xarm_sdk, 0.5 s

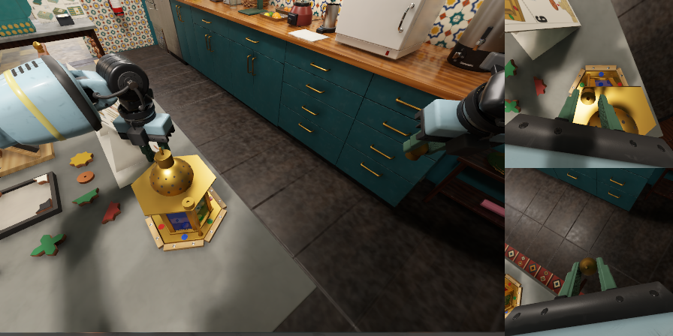R 481 -327 283, 46 -7 -88, -17 -99 -1, 29. L 566 242 173, 0 0 -100, -11 -99 0, 35. Base. Head 0 47. Camera 173 0 555, 68 0 -73, 0 -100 0
right.set_servo_cartesian([480.9, -327.2, 282.9, -179.7, -28.0, -9.8])
right.set_gripper_position(223)
left.set_servo_cartesian([565.6, 242.0, 173.4, -179.9, -0.2, -6.4])
left.set_gripper_position(273)
base.move(0.0, 0.0, 0.0)
head.move(0.0, 47.1)

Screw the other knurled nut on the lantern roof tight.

right.set_servo_cartesian([480.8, -327.2, 283.7, -179.7, -28.0, -9.9])
right.set_gripper_position(0)
left.set_servo_cartesian([565.7, 242.0, 173.4, -179.9, -0.1, 57.4])
base.move(0.0, -0.1, 0.0)
